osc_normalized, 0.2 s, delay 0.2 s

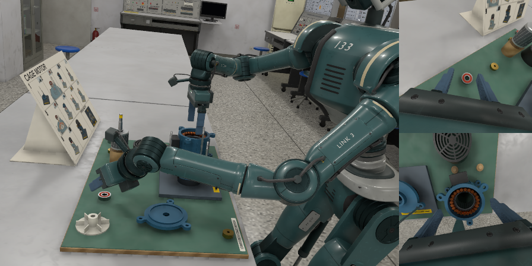R 420 -220 128, 0 -1 -100, 13 -99 1, 110. L 666 90 65, 50 -56 -65, -75 -66 0, 53. Base. Camera 571 962 540, -13 -93 -35, -99 10 11

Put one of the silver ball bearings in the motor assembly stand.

[0.000, 0.000, 0.000, 0.000, 0.000, 0.000, -1.00, 0.002, -0.018, -0.097, 0.000, 0.000, 0.000, 0.04, 0.000, 0.000, 0.000]
